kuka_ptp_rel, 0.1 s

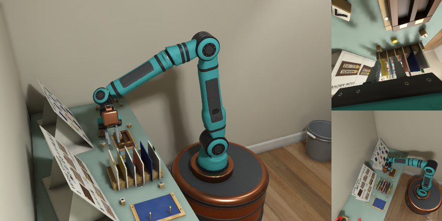R joints 12 4 113 50 76 -114, 663 42 85, 8 74 -67, -99 11 0, 34. Camera 983 1247 960, -38 -78 -50, -90 44 -1

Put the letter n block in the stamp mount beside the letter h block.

PTP_REL {A1 -0.39, A2 0.72, A3 0.62, A4 0.53, A5 -1.05, A6 -0.97}
